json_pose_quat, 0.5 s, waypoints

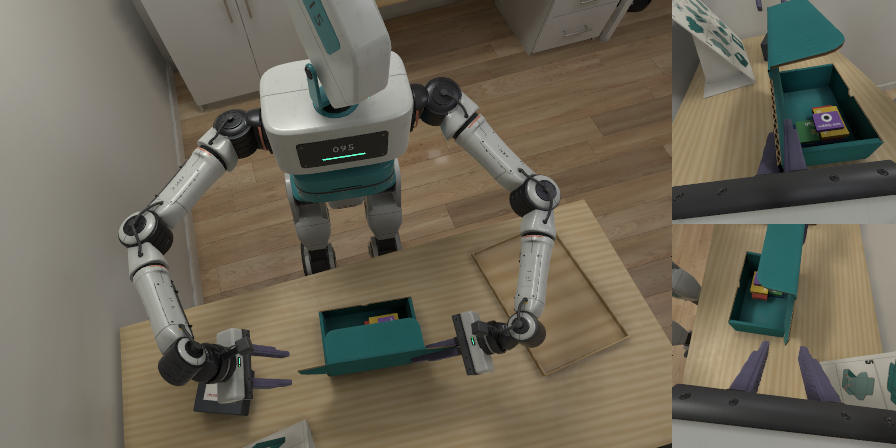R 573 -202 218, 2 51 -86, 100 1 2, 48. L 577 99 118, 0 -82 -57, -100 0 0, 2. Base. Camera 709 -34 1174, -43 -1 -90, 14 99 -7
{"right": {"position": [0.573, -0.202, 0.218], "rotation": [0.178, -0.677, -0.687, -0.194], "gripper": 0.048}, "left": {"position": [0.577, 0.099, 0.118], "rotation": [0.327, 0.629, -0.625, 0.327], "gripper": 0.002}, "base": [0.000, 0.000, 0.000]}

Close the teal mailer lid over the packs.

{"right": {"position": [0.577, -0.159, 0.142], "rotation": [0.156, -0.689, -0.691, -0.154]}, "left": {"rotation": [0.326, 0.628, -0.626, 0.326], "gripper": 0.000}}
